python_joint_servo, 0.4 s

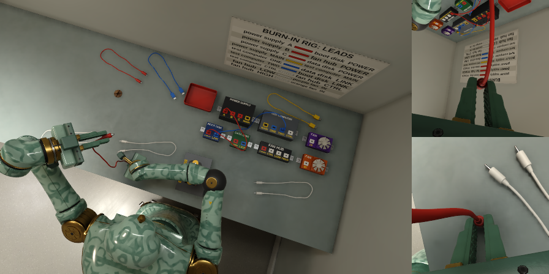R joints 116 -6 -99 101 101 -60 43, 385 200 33, 6 48 -87, 99 -11 0, 11. L joints 135 40 -38 94 149 -126 -116, 432 166 511, 57 -62 -54, 77 63 9, 11. Torso joints 194. Base. Camera 385 -153 1272, 18 5 -98, 31 -95 1
right.servo_j([2.016, -0.102, -1.734, 1.759, 1.761, -1.048, 0.758])
right.gripper.move(0.011)
left.servo_j([2.356, 0.691, -0.662, 1.641, 2.593, -2.202, -2.029])
left.gripper.move(0.011)
torso.move(0.194)
base.move(0.000, 0.000, 0.000)

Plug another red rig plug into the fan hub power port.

right.servo_j([2.038, -0.099, -1.715, 1.758, 1.796, -1.064, 0.752])
right.gripper.move(0.000)
left.servo_j([2.357, 0.693, -0.675, 1.647, 2.582, -2.189, -1.997])
left.gripper.move(0.000)
